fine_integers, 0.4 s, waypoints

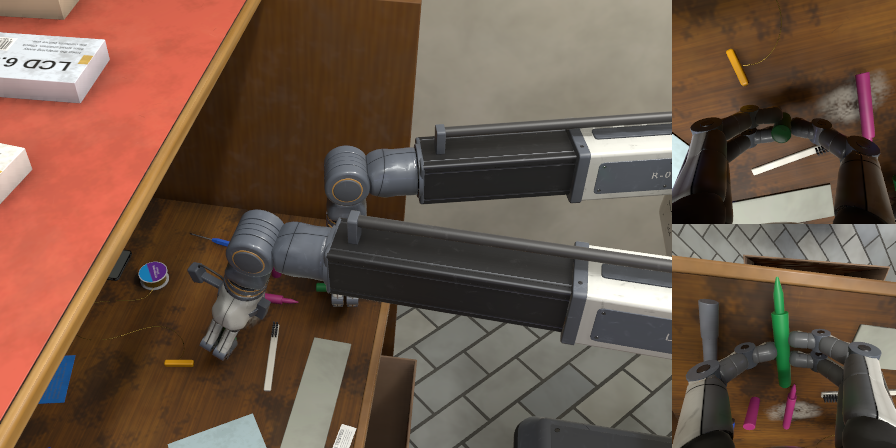R 644 -34 22, 0 1 -100, -15 99 1, 9, tips 0 -15 128, 12 12 129, -12 12 129. L 799 99 35, 27 -9 -96, -27 -96 1, 8, tips 0 14 129, 12 -9 130, -12 -13 130. Camera 503 770 949, 14 -71 -69, -98 -19 0
64364,-3357,2175,2414,-31298,-166,946,0,-1485,12849,1152,1166,12947,-1151,1177,12939,79945,9868,3547,30298,-4130,4432,768,0,1368,12861,1151,-949,13003,-1152,-1270,13048

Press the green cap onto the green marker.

66765,-2521,6216,-4233,-30149,-2677,0,0,-232,12106,1151,142,12421,-1151,148,12421,76532,8863,8883,27755,-2193,5042,0,0,874,12666,1152,-448,12804,-1151,-670,12748
